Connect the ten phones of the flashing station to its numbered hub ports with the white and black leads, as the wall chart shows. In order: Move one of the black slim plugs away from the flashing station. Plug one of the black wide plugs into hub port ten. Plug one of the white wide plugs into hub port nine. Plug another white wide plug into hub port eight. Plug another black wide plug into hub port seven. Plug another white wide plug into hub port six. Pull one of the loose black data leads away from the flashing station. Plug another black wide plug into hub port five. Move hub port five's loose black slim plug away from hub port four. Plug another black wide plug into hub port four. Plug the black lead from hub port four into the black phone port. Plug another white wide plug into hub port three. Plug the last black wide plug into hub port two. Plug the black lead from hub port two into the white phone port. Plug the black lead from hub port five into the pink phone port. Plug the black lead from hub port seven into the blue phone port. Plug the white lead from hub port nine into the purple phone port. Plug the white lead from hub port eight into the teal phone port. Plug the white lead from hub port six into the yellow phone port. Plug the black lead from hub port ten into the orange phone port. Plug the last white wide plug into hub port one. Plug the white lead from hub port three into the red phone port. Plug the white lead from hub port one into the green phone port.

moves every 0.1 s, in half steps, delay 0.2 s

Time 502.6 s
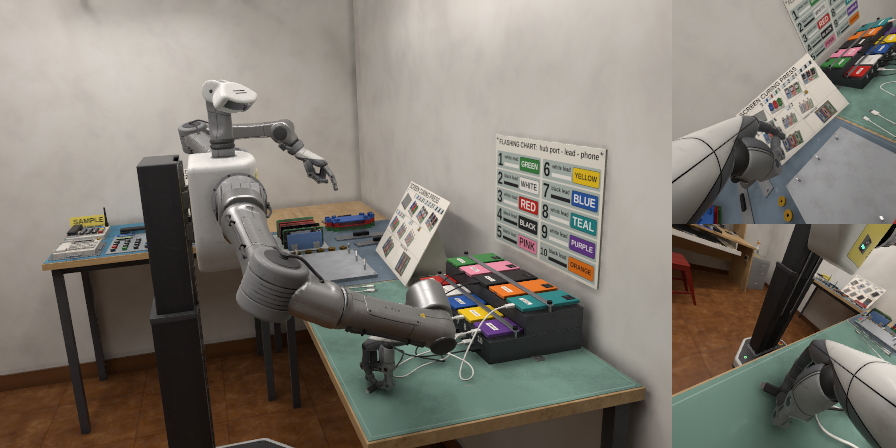C514 R517656518491599489433503575000t518542622i519558623m507547571r489544562e471579471 L479587737500600500400500498000t527414602i531381631m506457570r490459563e370539757

R503456495498452499500t501508497m500501499r500502499
R509458494497446495500
R513462495496440493500
R518464498498436492500e536480512
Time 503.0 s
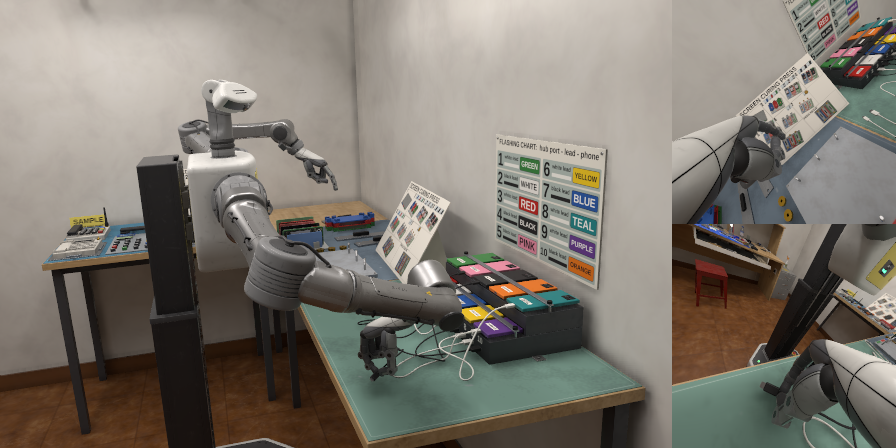C514 R518648517496599486416504554000t518542622i519559623m507547569r489546561e475574472 L479587737500600500400500498000t527414602i531381631m506457570r490459563e370539757

R522468499498434492500e536472512
R524468498500432492500e531456511 Le502500501
R522468497500432492500e522458507
R522470497502434491500
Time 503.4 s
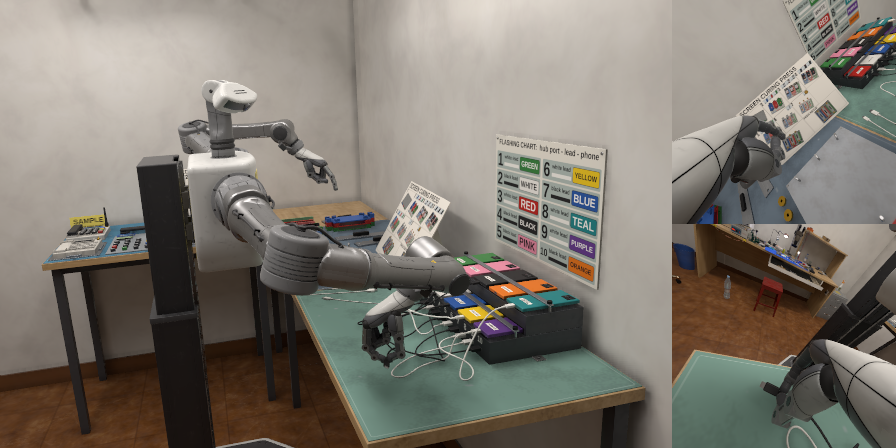C514 R522640516509599486401510510000t518543622i519559623m507548568r489547560e482569474 L479587737500600500400500498000t527414602i531381631m506457570r490459563e370539757

R524470496504434491500
R526472498504434491500
R528474504506434492500
R531478511509436494500
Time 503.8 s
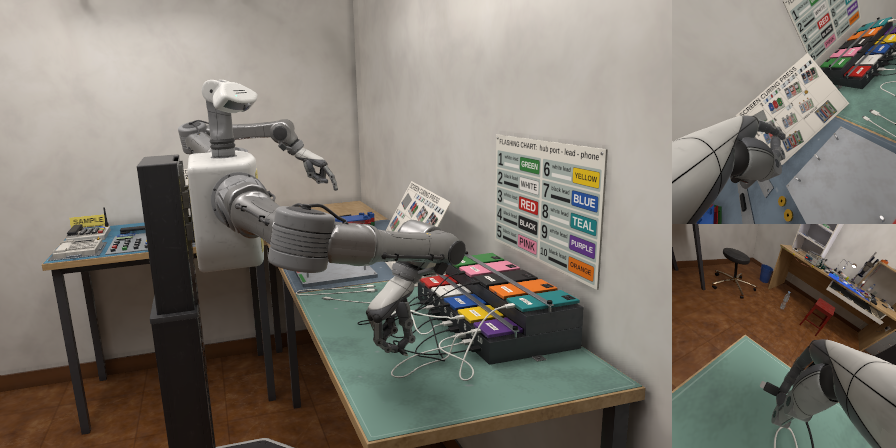C514 R528634516520598496410517461000t518543622i519559623m507548568r489547560e484560475 L479587737500600500400500498000t527414602i531381631m506457570r490459563e370539757

R532480515509438496500
R535482516509440496500
R535482516509442496500
R528486514508452498500
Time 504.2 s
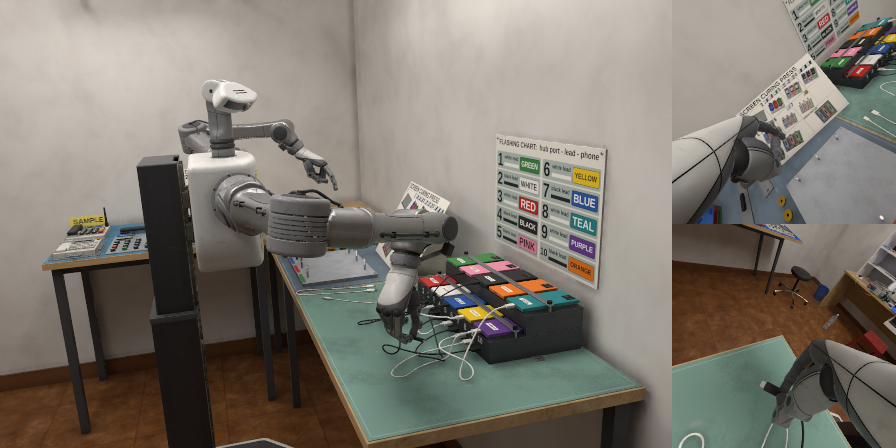C514 R535630518523597511435523428000t518543622i519559623m507548568r489547560e483555475 L479587737500600500400500498000t527414602i531381631m506457570r490459563e370539757

R516490508504468499500
R507494504502484500500
hold
hold
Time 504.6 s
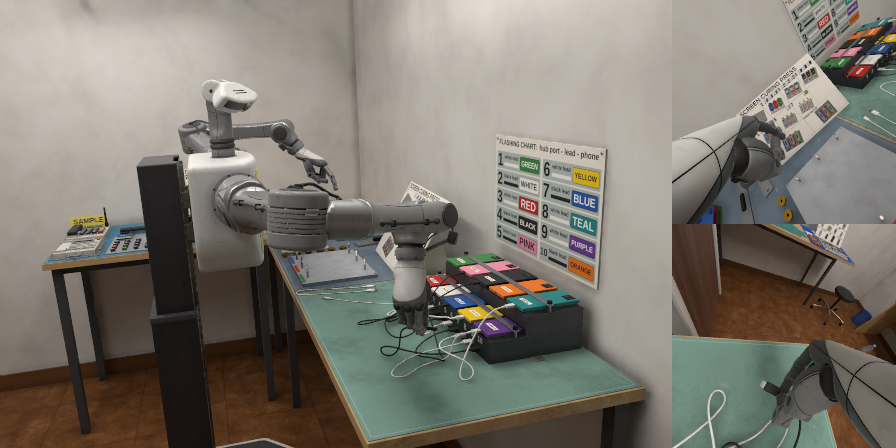C514 R541626522516595525469529409000t518543622i519559623m507548568r489547560e483553475 L479587737500600500400500498000t527414602i531381631m506457570r490459563e370539757

hold
hold
R503496512501494498500
R511494528505488497500
R520488551507482494500
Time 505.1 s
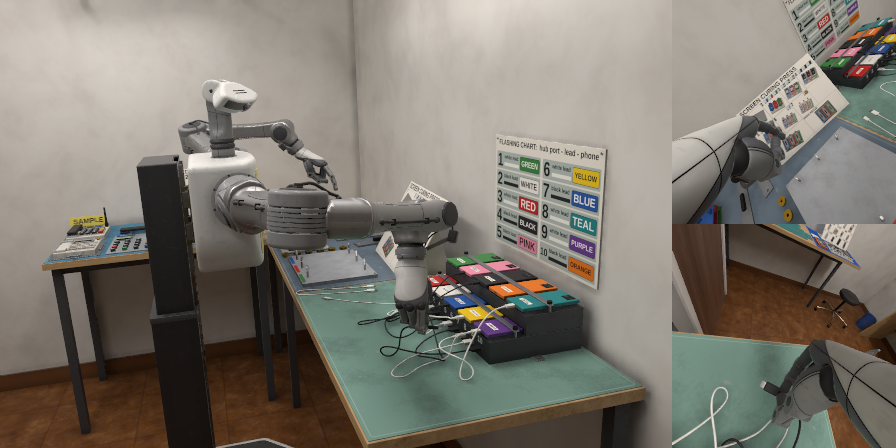C514 R542626523516595525471529409000t518543622i519559623m507548568r489547560e483552475 L479587737500600500400500498000t527414602i531381631m506457570r490459563e370539757

R527484570509474494500
R531484579511470493500
R533484580513470493500
R535486580513470495500
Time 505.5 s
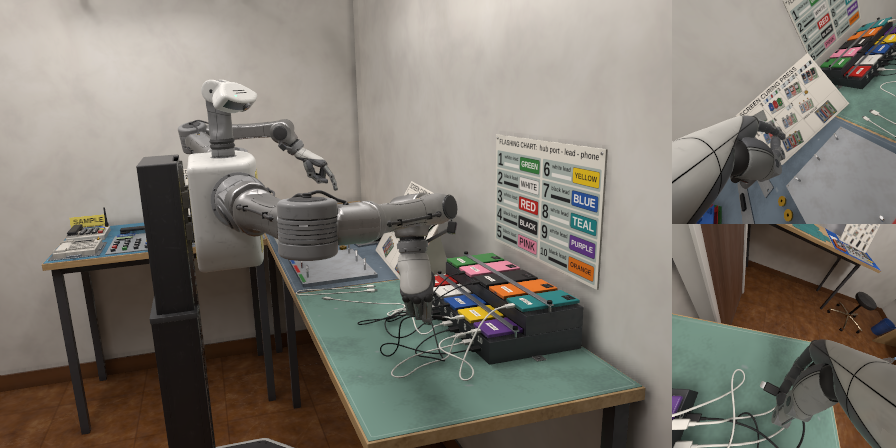C514 R546624533515593532485534407000t518543622i519559623m507548568r489547560e488558477 L479587737500600500400500498000t527414602i531381631m506457570r490459563e370539757

R539490577511472495500
R546498571507478496500
R552504566505484497500
R557512558504488499500
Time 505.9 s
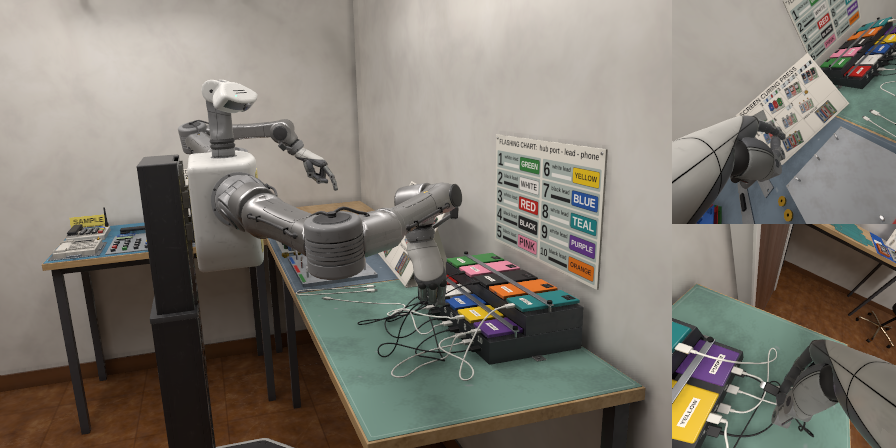C514 R554621551510590543507542410000t518543622i519559623m507548568r489547560e499568483 L479587737500600500400500498000t527414602i531381631m506457570r490459563e370539757

R560516554502490500500
R558520546500492498500
R556520536
R553518526501498498500
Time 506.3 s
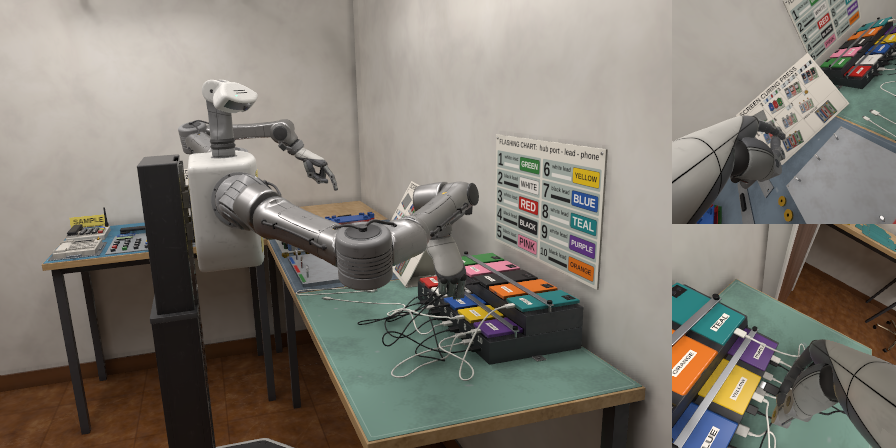C514 R567624565505589546517545412000t518543622i519559623m507548568r489547560e512576494 L479587737500600500400500498000t527414602i531381631m506457570r490459563e370539757

R552518519
R544514510
R530512505
R515506501
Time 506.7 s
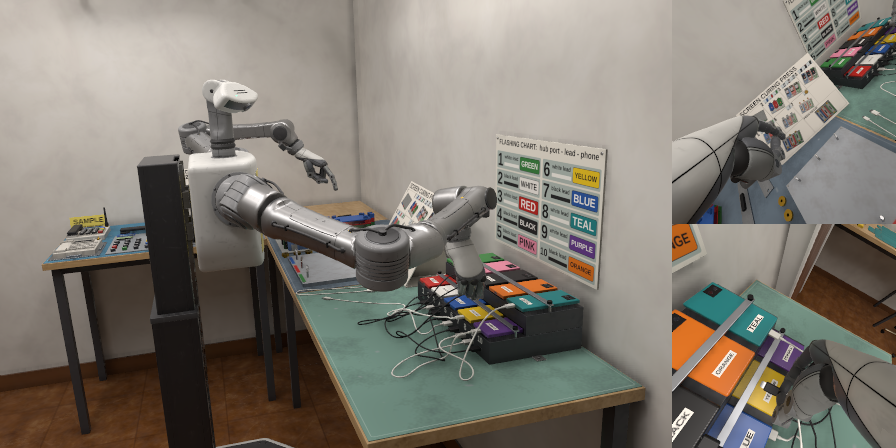C514 R579628572504589546520545413000t518543622i519559623m507548568r489547560e520580503 L479587737500600500400500498000t527414602i531381631m506457570r490459563e370539757

R503500497500500498500
hold
hold
hold
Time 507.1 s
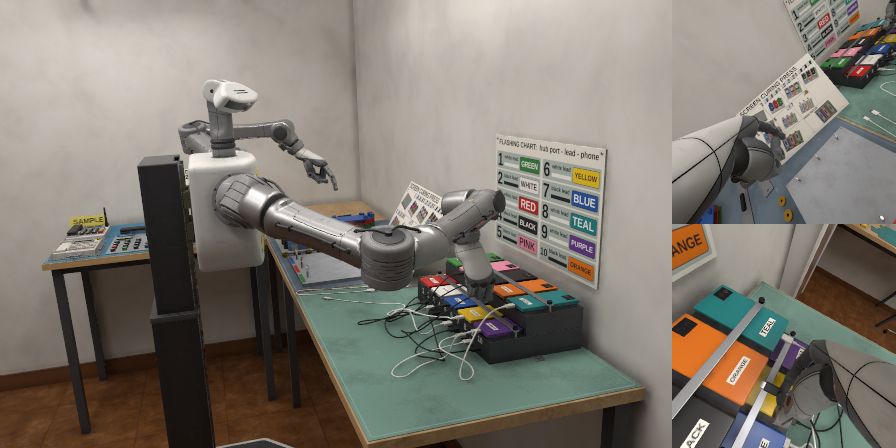C514 R583630573504589546520544413000t518543622i519559623m507548568r489547560e522581505 L479587737500600500400500498000t527414602i531381631m506457570r490459563e369539757

R501498498503504503500
R505498497504506507500
R506498499
R504498501
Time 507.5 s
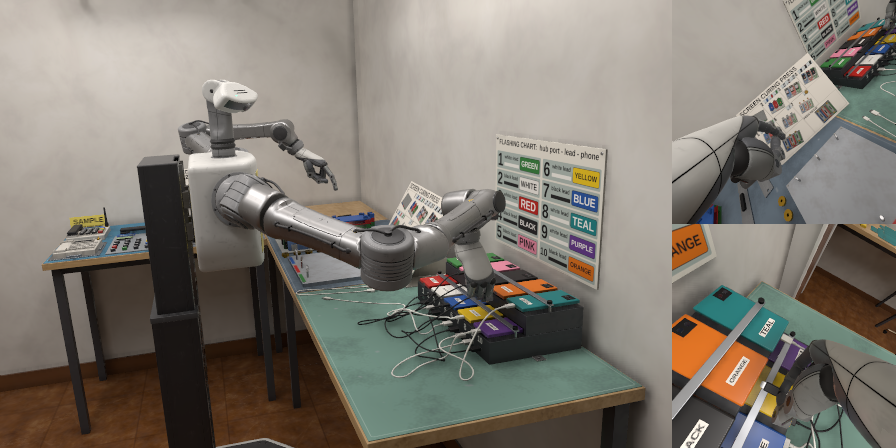C514 R583630572504588547518545413000t518543622i519559623m507548568r489547560e522581505 L479587737500600500400500498000t527414602i531381631m506457570r490459563e369539757

R504498501
R506500501
R506500501
R506498501
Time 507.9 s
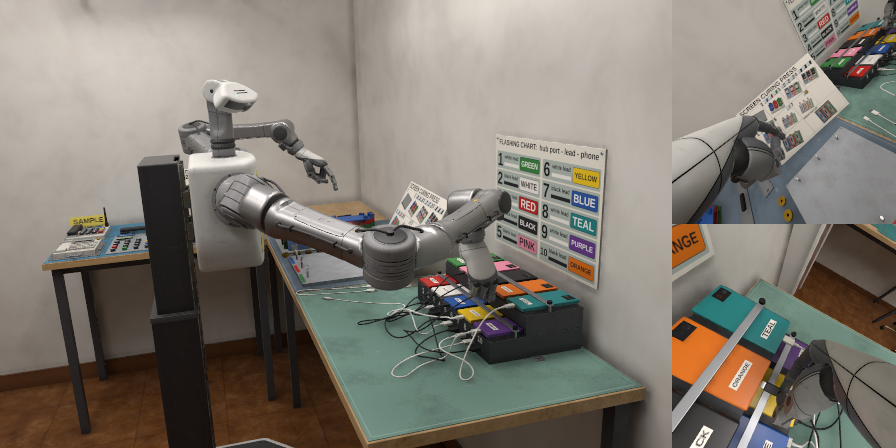C514 R585630573503588547516546413000t518543622i519559623m507548568r489547560e523581507 L479587737500600500400500498000t527414602i531381631m506457570r490459563e369539757

R506498501
hold
hold
hold
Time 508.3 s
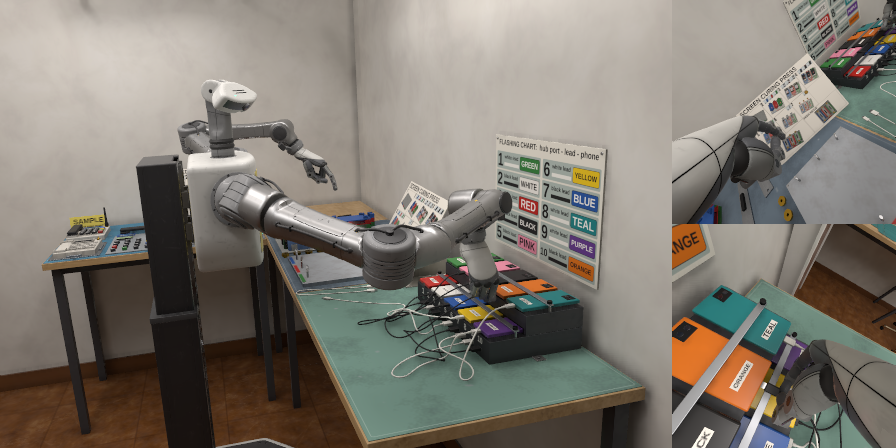C514 R585630573502588547516546413000t518543622i519559623m507548568r489547560e523581507 L478587737500600500400500498000t527414602i531381631m506457570r490459563e370539757

hold
R500498500
R493498497
R491498496
R489498496t500506498m500501499
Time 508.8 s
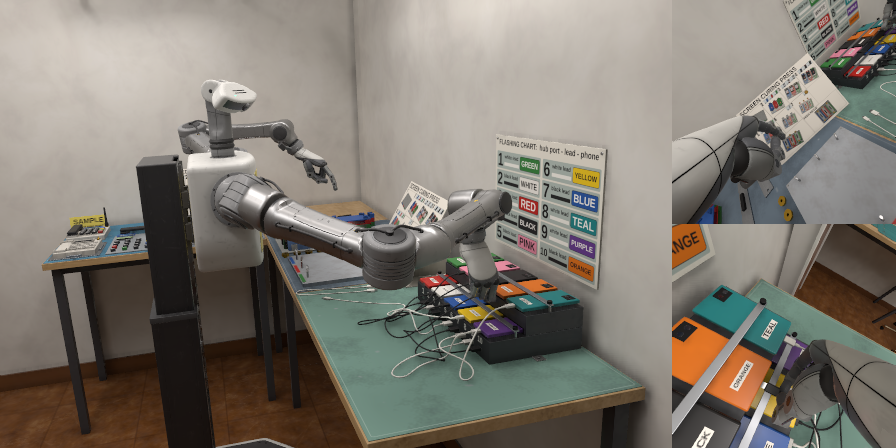C514 R585630573503588547516546413000t518543622i519559623m507548568r489547560e523581507 L479587737500600500400500498000t527414602i531381631m506457570r490459563e370539757

Rt500504499i501496498m500501500r500499500
Rm500500501r500499501
R498498499m500499502
Rr500499502
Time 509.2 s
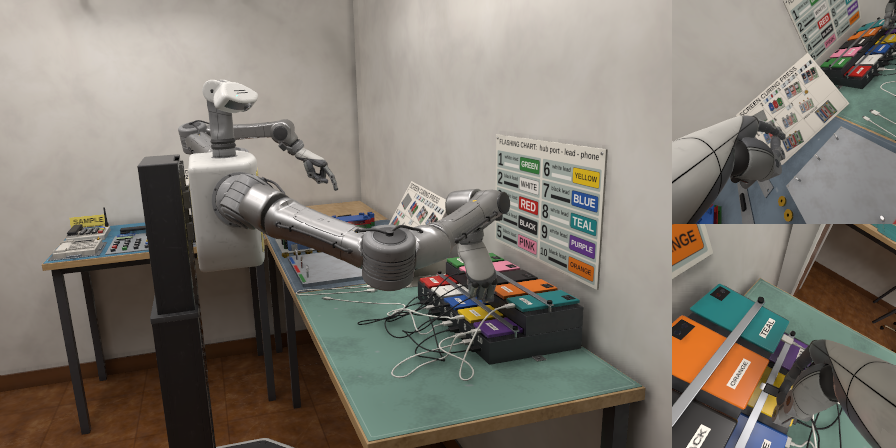C514 R584630572503588547516546413000t518543622i519559624m507549568r489547560e522581506 L479587737500600500400500498000t527414602i531381631m506457570r490459563e369539757

hold
hold
R498498499510502506500
R499500496517504510500
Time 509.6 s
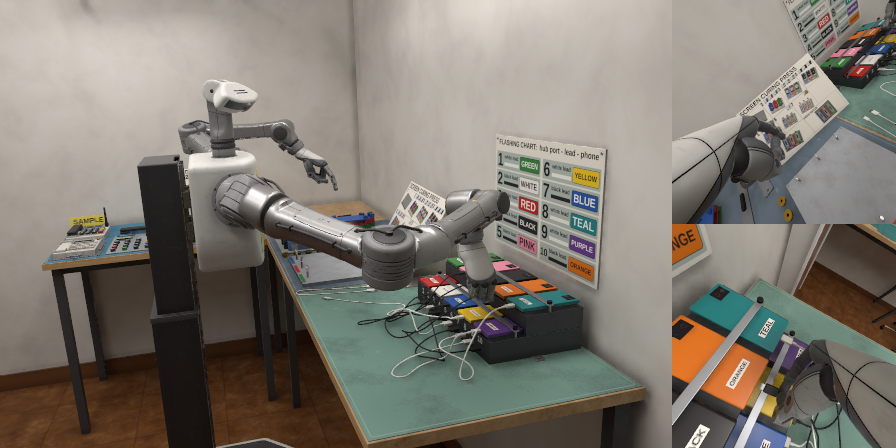C514 R584630572503588547516546413000t518543622i520559624m507548569r489545562e522581506 L479587737500600500400500498000t527414602i531381631m506457570r490459563e370539757

R501500496519504512500
R499500496521504511500
R499502496521504511500
R499500496519502510500i501495498e491522498
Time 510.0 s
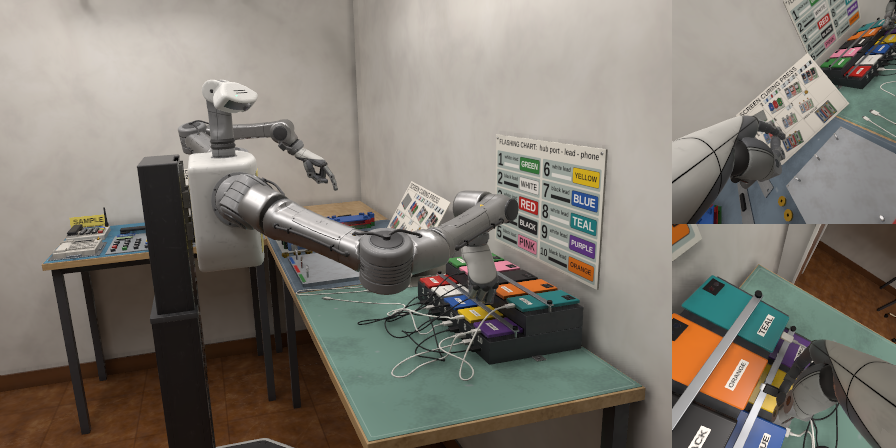C514 R584630572498582557510557419000t518543622i520559624m507548569r489545562e521582505 L479587737500600500400500498000t527414602i531381631m506457570r490459563e369539757

R498500499512502505500
R498500499504500501500t500505498
R498498500
hold
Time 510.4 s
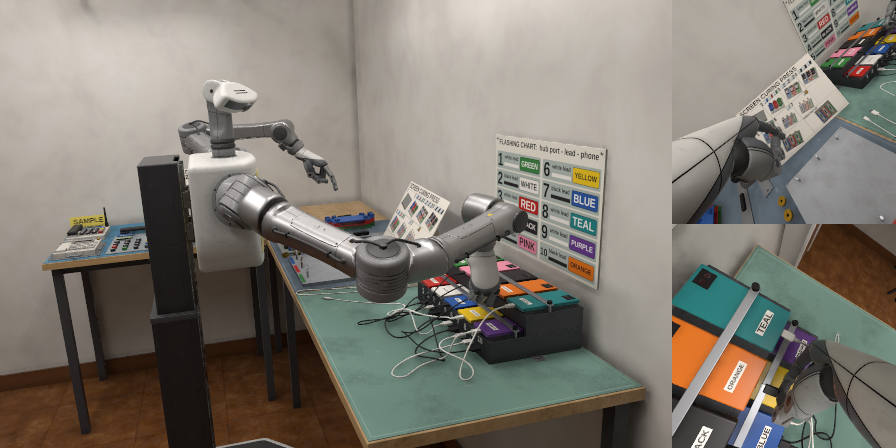C514 R584630572494575566505566425000t518543622i520558624m507548569r489545562e519586504 L479587737500600500400500498000t527414602i531381631m506457570r490459563e369539757

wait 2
R500500498m500500501
R502502500
hold
R502498500
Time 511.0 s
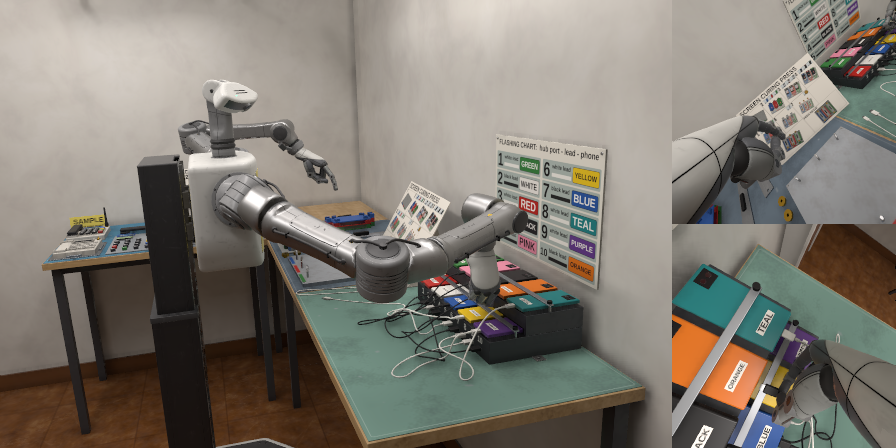C514 R584630572494575566505566425000t518543622i520559624m507548570r489545562e519586504 L479587737500600500400500498000t527414602i531381631m506457570r490459563e370539757

R504498499
R504498501m500500501r500500501
R502498501
R502498500
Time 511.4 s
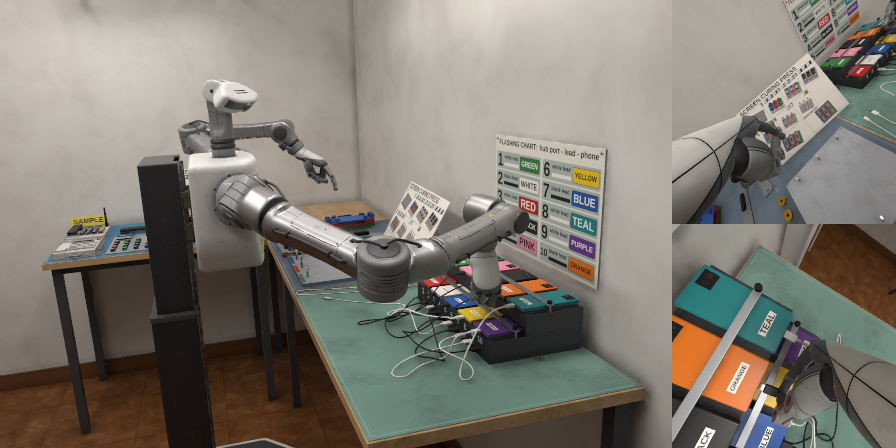C514 R585630573494575566505566425000t518543622i520559624m507548570r489545562e520586505 L479587737500600500400500498000t527414602i531381631m506457570r490459563e370539757

R502498500
Rm500500501
Rr500500501
hold
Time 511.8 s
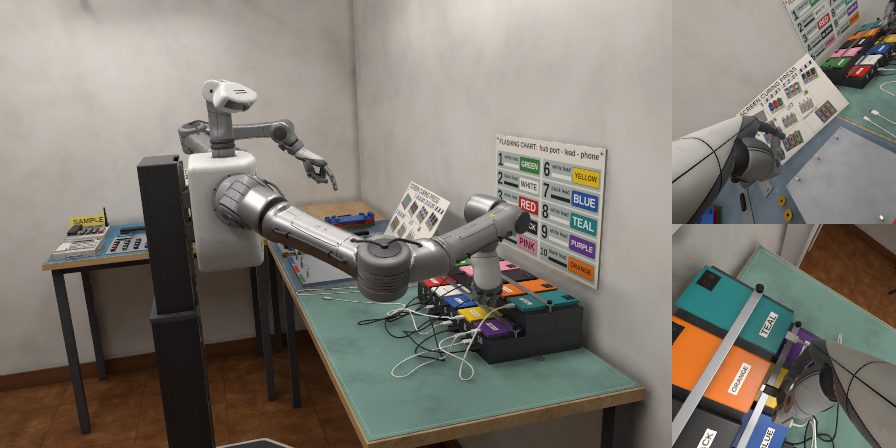C514 R585630573494575566505566425000t519544622i520558624m507548571r489545563e520586505 L479587737500600500400500498000t527414602i531381631m506457570r490459563e370539757

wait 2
R502496501
hold
R502496501
R505496503
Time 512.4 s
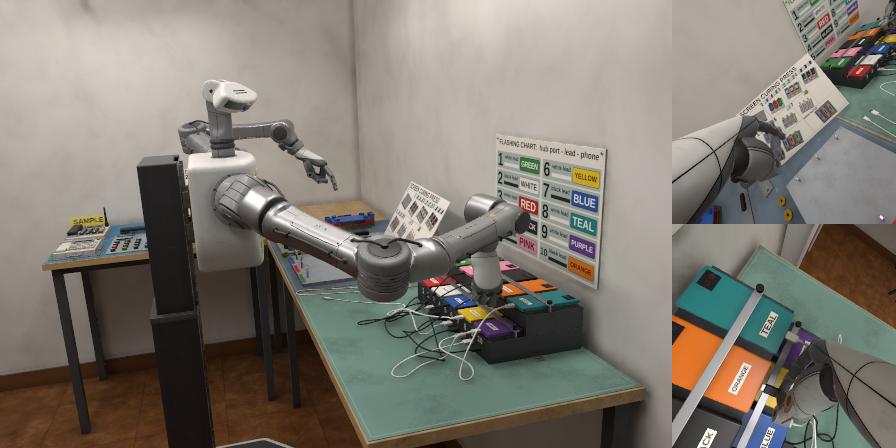C514 R585630573494575566505566425000t519544622i520558624m507548572r489545564e520586505 L479587737500600500400500498000t527414602i531381631m506457570r490459563e370539757

R507496503
hold
R507498503
hold
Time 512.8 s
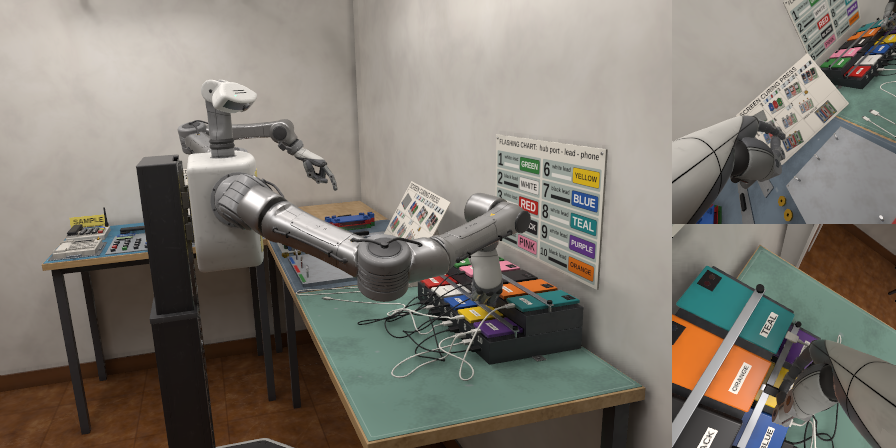C514 R585630573494575566505566425000t519544622i520558624m507548572r489545564e520586506 L478587737500600500400500498000t527414602i531381631m506457570r490459563e370539757

hold
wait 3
R506498501504500499500
R504498501506502501500
R504498501509502502500
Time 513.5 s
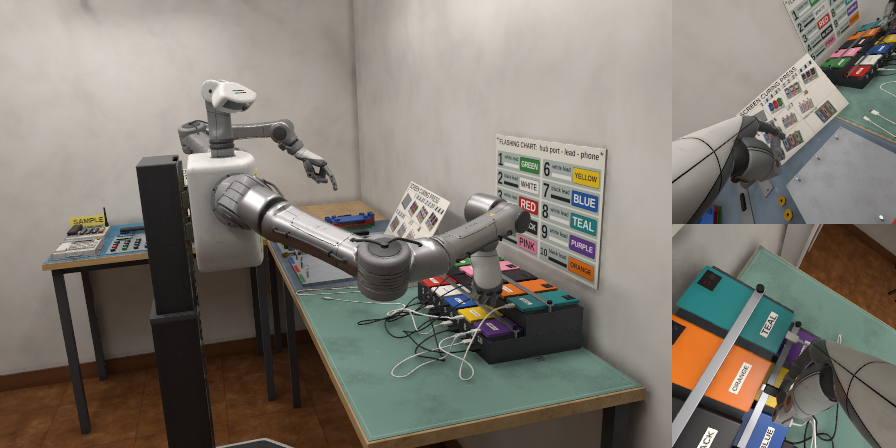C514 R585630573494575566505566425000t519544622i520558624m507548572r489545564e521586506 L479587737500600500400500498000t527414602i531381631m506457570r490459563e370539757

R504498501511500502500
R504498501513500501500
R506498501511500502500
R506498501506500501500
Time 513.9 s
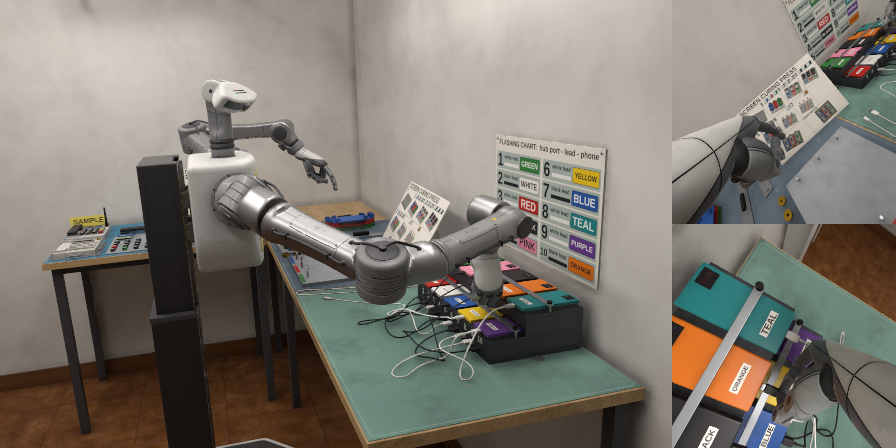C514 R585630573493570571504571430000t519544622i520558624m507548572r489545564e519587505 L479587737500600500400500498000t527414602i531381631m506457570r490459563e370539757

R507498503
hold
R509498504
hold
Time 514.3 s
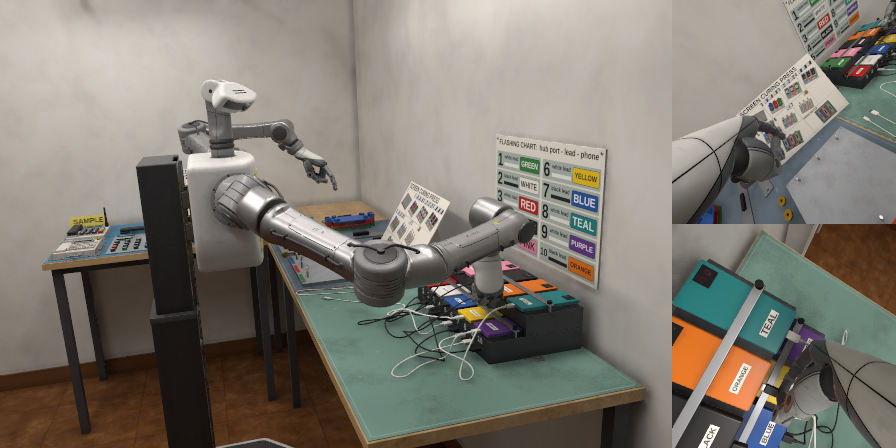C514 R585630573492568573503574432000t519544622i520558624m507548572r489545564e519588504 L479587737500600500400500498000t527414602i531381631m506457570r490459563e370539757

hold
hold
R504498501
R498498500
R496498499
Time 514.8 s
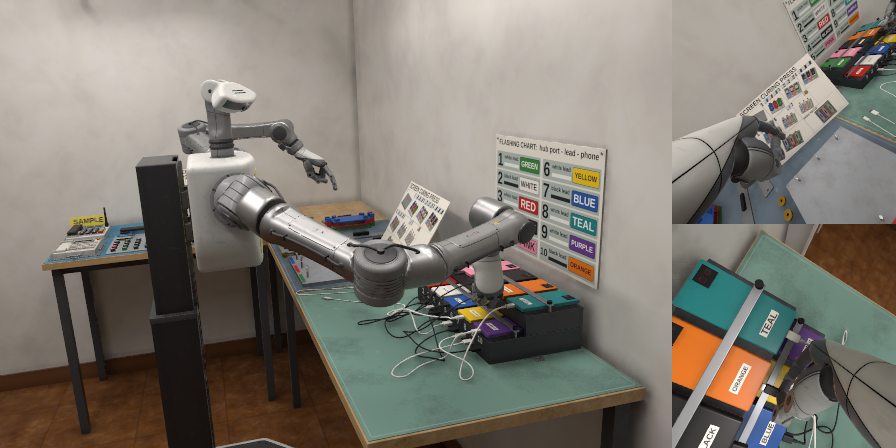C514 R585630573492568573503574432000t519544622i520558624m507548572r489545564e519588504 L478587737500600500400500498000t527414602i531381631m506457570r490459563e370539757

R493496497
R492494500
R494494499
Rm500500499r500500499
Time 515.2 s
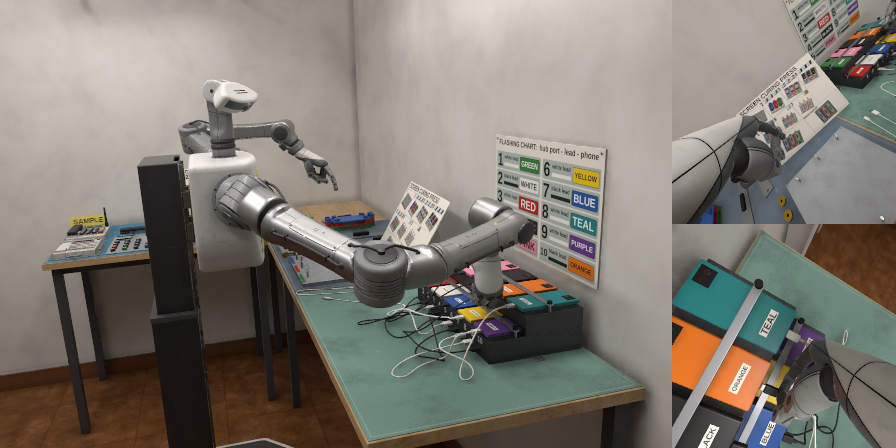C514 R585630573492567573503574433000t519544622i520558624m507548572r489545564e518588503 L479588737500600500400500498000t527414602i531381631m506457570r490459563e370539757

Rt500503499i500496498
hold
Rm500500501
Rr500500501
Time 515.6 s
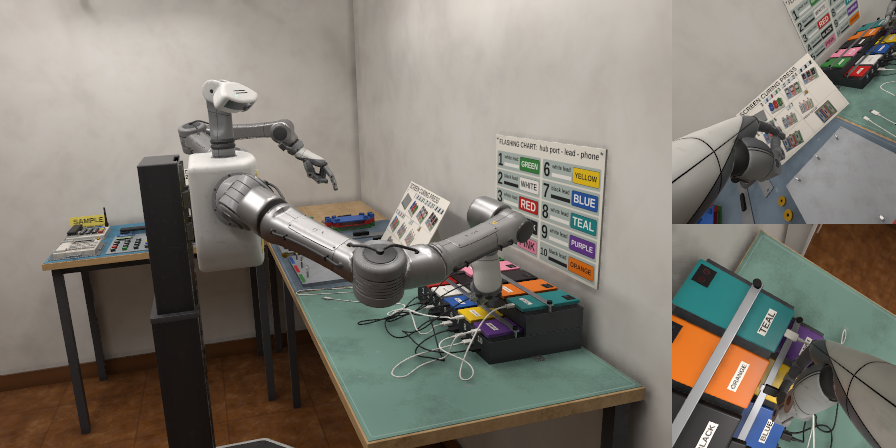C514 R584629573492567574503574433000t519544622i520558624m507548571r489545564e518588503 L479587737500600500400500498000t527414602i531381631m506457570r490459563e369539757

hold
L499498496
L504500483498500500500
L512502464496500499500
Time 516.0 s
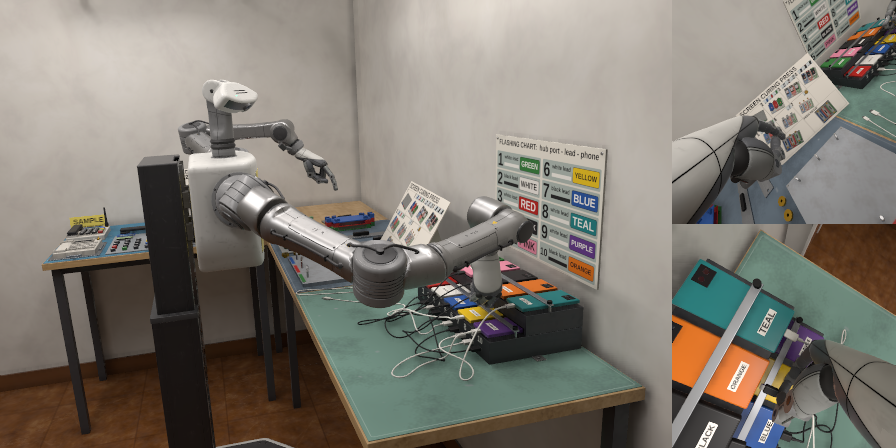C514 R584629573492567574503574433000t519544622i519558624m507548572r489545564e518588503 L479587737500600500400500498000t527414602i531381631m506457570r490459563e370539757

L527504432492500500500
L539506403488500501500
L547508384485500499500
L549508377485500497500
